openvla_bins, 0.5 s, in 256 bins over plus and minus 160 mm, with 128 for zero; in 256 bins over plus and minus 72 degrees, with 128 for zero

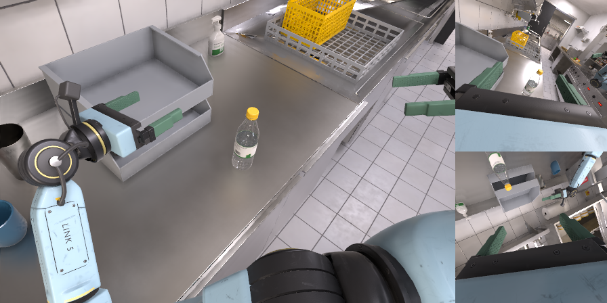R 319 -103 517, -94 1 34, -28 56 -78, 110. L -143 -88 559, 59 -51 63, 81 36 -47, 110. Camera 698, 10 -65 -75

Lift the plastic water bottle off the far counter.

85 131 156 120 153 105 248 164 137 162 129 125 134 255
